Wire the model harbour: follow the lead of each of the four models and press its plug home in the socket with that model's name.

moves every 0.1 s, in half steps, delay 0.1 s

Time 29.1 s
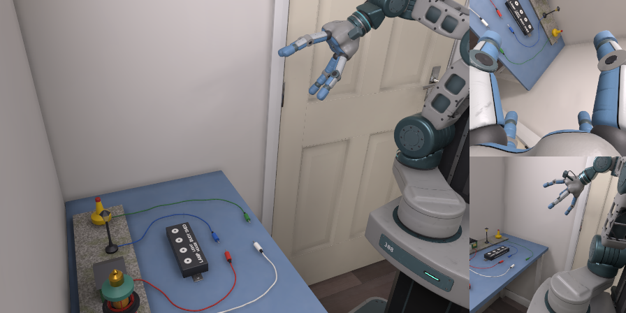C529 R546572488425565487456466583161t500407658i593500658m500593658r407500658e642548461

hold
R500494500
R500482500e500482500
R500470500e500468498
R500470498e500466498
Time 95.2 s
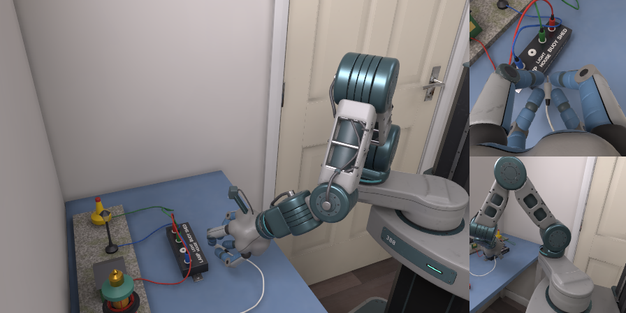C529 R493660424435567537576552539021t500480656i518500656m500520656r480500657e560556414

R462510491500480504500
R474510499500490504500
hold
R496502500500498500500
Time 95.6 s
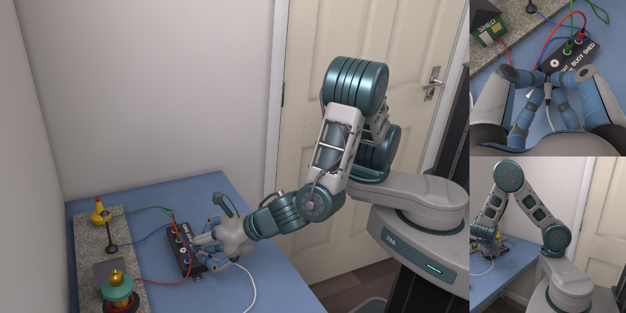C529 R485662422430565529569554548021t500480656i518500656m500520656r480500657e557558415

R500500500
hold
hold
hold
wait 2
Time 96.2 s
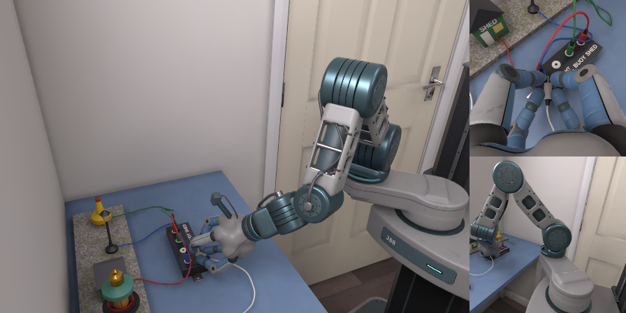C529 R485662422430565528569554549021t500480656i518500656m500520656r480500657e557558415

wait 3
R500504502
R502510502
R502514502
R502514502500498500500
R500510502
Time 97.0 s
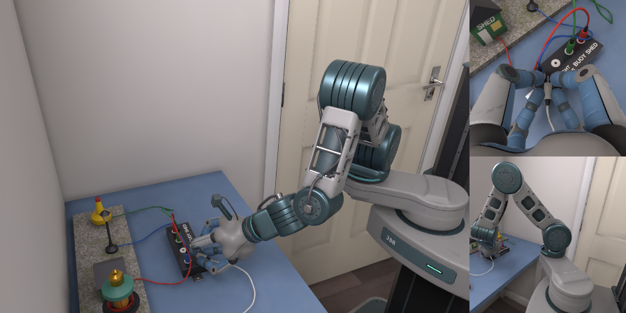C529 R485664422429565528569554549021t500480656i518500656m500520656r480500657e556560414

R500506502
R500502500t500499501i501500501m500499500r501500500
Rt500498501i504500501m500502501r498500500
R500498500t500497501i505500502m500504501r496500501
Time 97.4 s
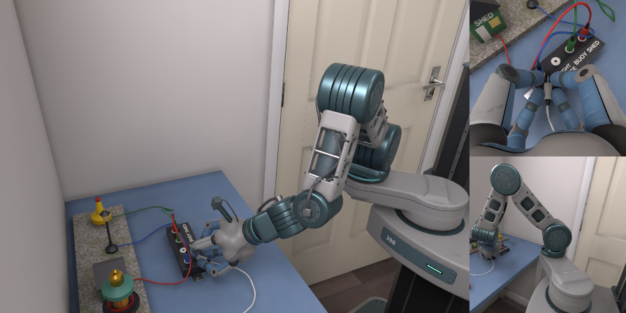C529 R485665422429565528569554549022t500479657i519500656m500520657r480500657e556560414

Rt500497501
Ri503500501m500503501r497500501
Rt500499500m500503501r497500501
R502500500
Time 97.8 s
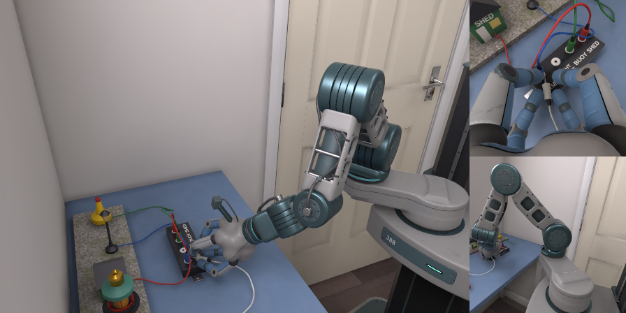C529 R485665422429565528569554549027t500476658i523500658m500522657r478500657e556560414

R506502498500500502500m500504501r496500501
R512506496502502506500
R516510494504502508500
R516514492504500508500m500501500r495500501e509528468
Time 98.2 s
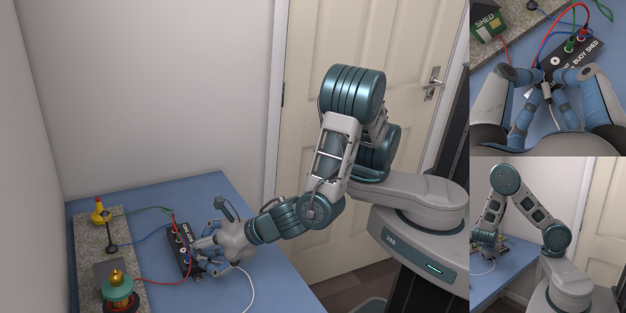C529 R487665422428563529567555549030t500476657i524500658m500525658r479500656e557562410

R512514494504500508500m500499500r498500501e509526474
R508508498r501500500
hold
Rm500499500
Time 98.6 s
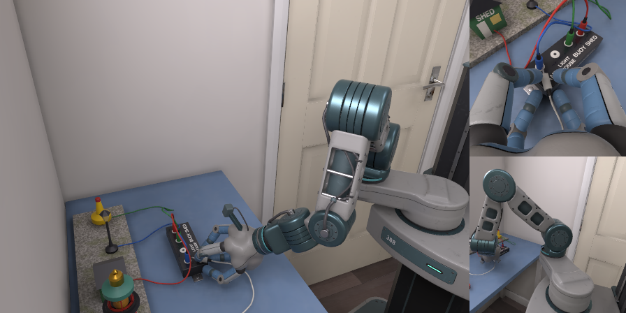C529 R489667421425559530565557550029t500476657i524500658m500525658r475500658e558566406

hold
R500500500500498500500
R502500502500488500500
R504500504500478500500t500505500i494500500m500495500r505500500
R502500506498478500500
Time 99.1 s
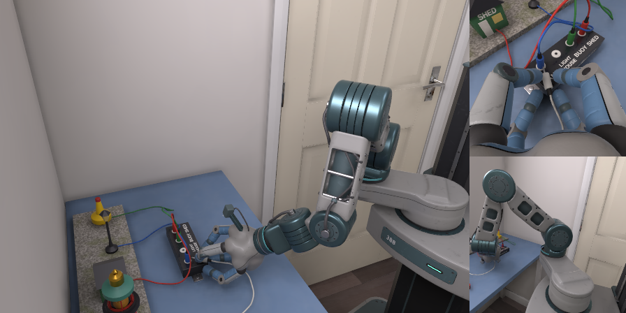C529 R489667421424559526562557554028t500476657i524500658m500524658r476500658e559565408

R502500504498484500500t500505500i494500500m500495500r505500500
R500500502500492500500t500505500i494500500m500495500r505500500
Rt500505500i494500500m500495500r505500500
Rt500505500i494500500m500494500r506500500
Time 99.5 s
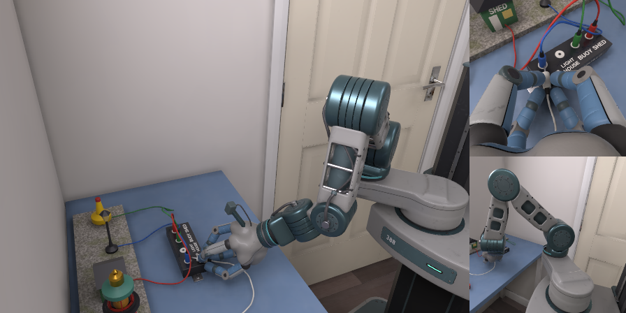C529 R490667421421559518557557559015t500484658i516500658m500517658r482500658e559564410

Rt500505500i494500500m500494500r506500500
Rt500505500i494500499m500499499r500500499
Rt500501499i497500498m500497498r504500498
Rt500503498i493500496m500492496r509500496
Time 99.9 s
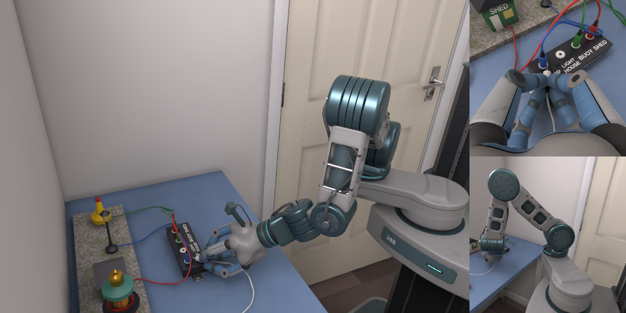C529 R490667421421559518557557559008t500488658i511500659m500515658r484500658e559564410

R500498500t500505496i491500494m500488494r513500494
R500496500i491500495m500489495r511500495
R502492500
R504482504498502500500
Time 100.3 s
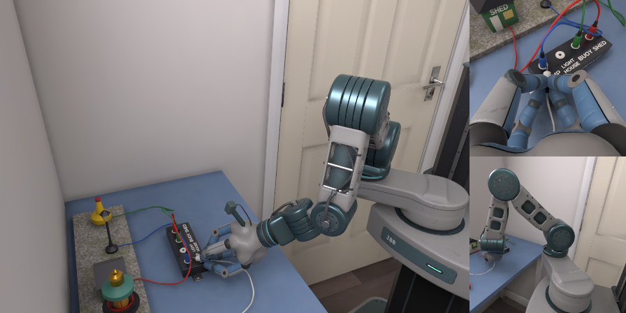C529 R490667421421559518557557559005t500489656i510500657m500513658r485500658e559564411

R508474506492504500500i492500496
R508468512472516499500
R506466516454530497500
R504470518444538495500
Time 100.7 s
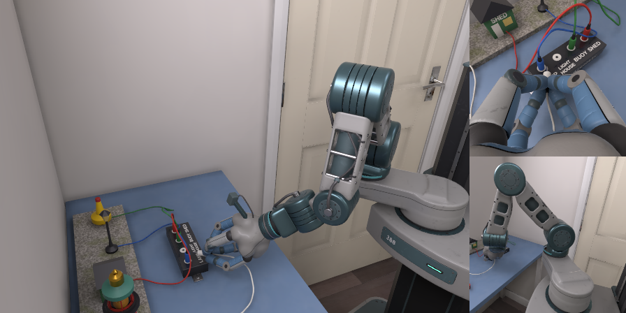C529 R491661423423562516561564546005t500490656i510500657m500513658r485500658e562555420

R500474516440542493500t500505498i490500495m500488494r513500494
R496478516440544493500i489500494m500487493r514500493
R494480516442546491500t500506498i488500494m500486493
R492484514444548489500t500506497
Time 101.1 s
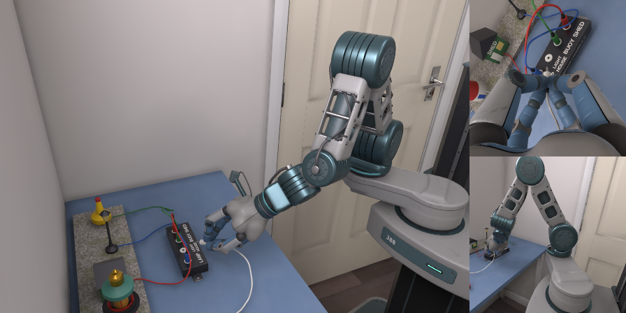C529 R491656427430571510571570495005t500490656i510500657m500513658r486500658e565547436

R490486514446548489500
R488490514448550489500
R488490516448552487500r514500493
R486492514450552485500
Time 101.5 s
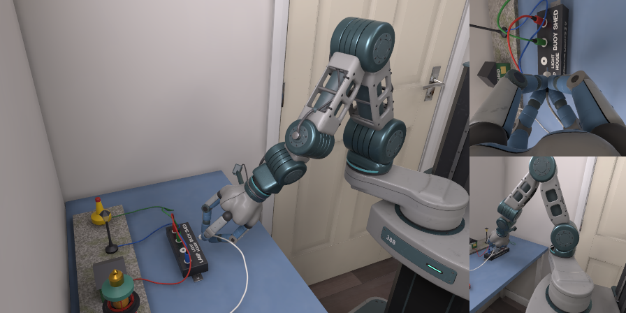C529 R489654429439579504564552444004t500490656i509500657m500513658r486500658e567544447

R486492514452554483500
R484496510454556483500
R482496510456556483500e489508526
R478500511458558481500
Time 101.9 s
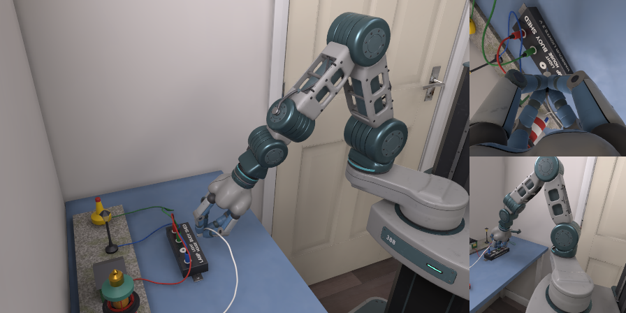C529 R487653432450586497538519409005t500489656i510500657m500513658r486500658e565545453

R476500511459558479500
R472504505461558479500
R470504503465558479500
R470506501469554479500
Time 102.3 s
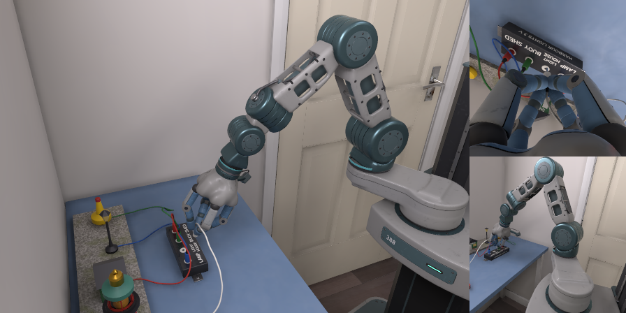C529 R482653433461592491496488401005t500489656i510500657m500513658r486500658e559547455

R468510497476544483500
R470512495486528490500
R476510493494512496500
R486504494t500505497i490500494m500488494r513500493
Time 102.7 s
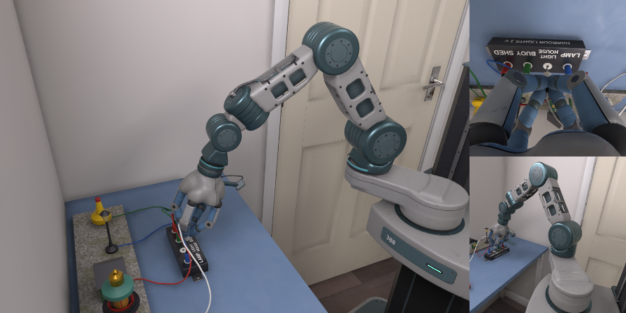C529 R475655432468594487467476409005t500489656i510500657m500513658r486500658e552551454

Rt500504498i492500495m500490495r511500495
hold
hold
hold
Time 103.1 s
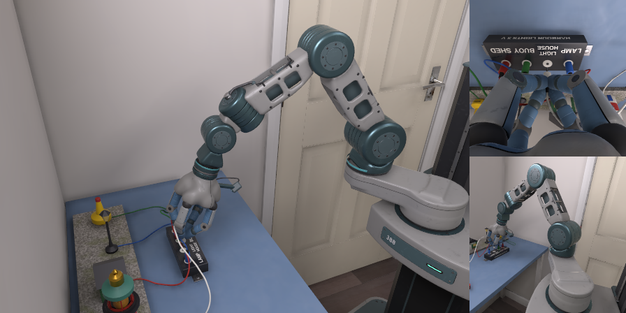C529 R474655432468594487467476409005t500489656i510500657m500513658r485500658e551551454

R502502502496500506500
R506506502492500514500
R508510502490500518500
R506512502492500516500
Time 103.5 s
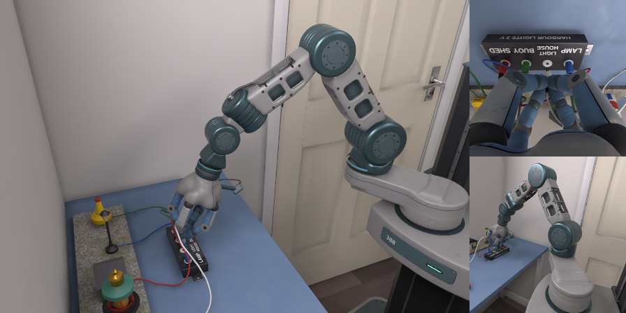C529 R475656432462591483469470410005t500489656i510500657m500513658r485500658e553550456

R504512502494500512500
R502512500496500506500
hold
hold
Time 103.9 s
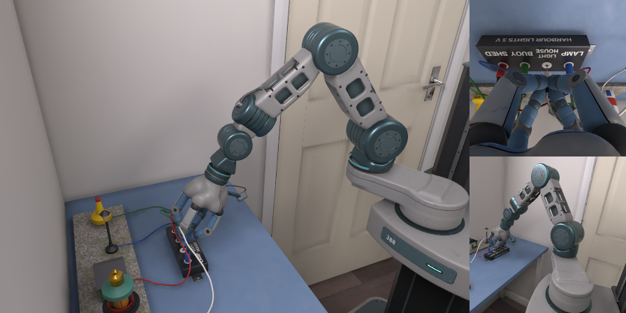C529 R475659432456587480471465411005t500489656i510500657m500513658r485500658e554551457

hold
R500502502
R498506502
R498506500
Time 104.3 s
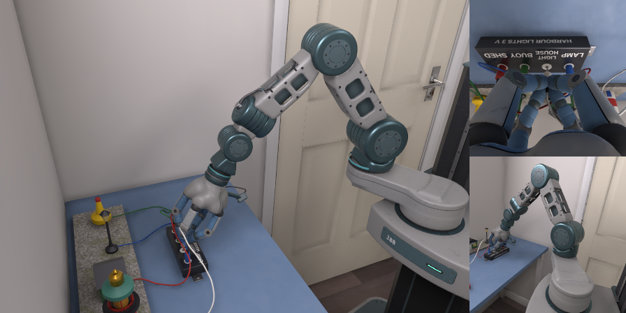C529 R475659432456587480471465411005t500489656i510500657m500513658r485500658e553551457

R498506500
hold
R500504500
hold
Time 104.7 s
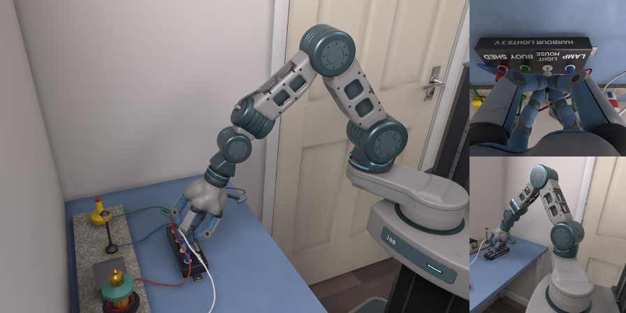C529 R475660432456587480471465411005t500489656i510500657m500513658r485500658e553551457

hold
Rt500505498i490500495m500489495r512500494
Rt500506497i489500494m500488494r513500493
Rt500507497i488500494m500486493r515500493
R500506500
R500508500
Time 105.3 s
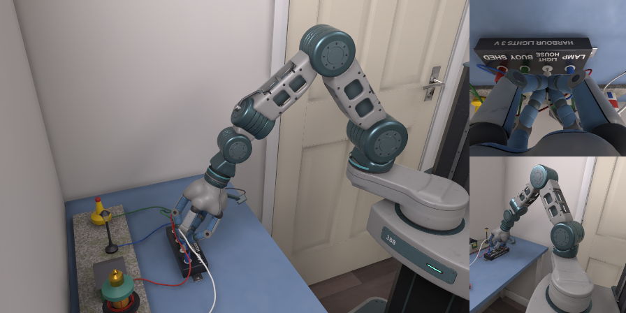C529 R475660432456587480471465411005t500489657i510500657m500513658r486500658e552552457

R500512500i488500493r515500492
R500516500
R498518500
R500522500
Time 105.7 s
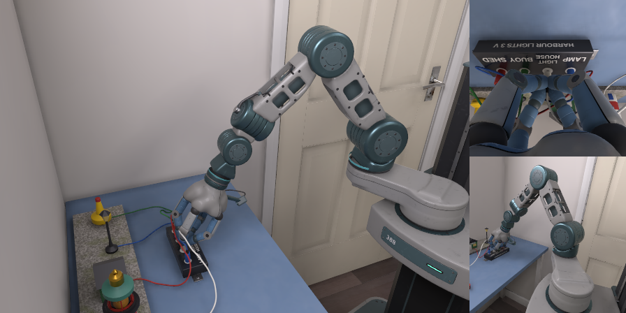C529 R475662432455587480471465411004t500490657i510500657m500513658r486500658e551552457

R500524500
R500522500
hold
hold
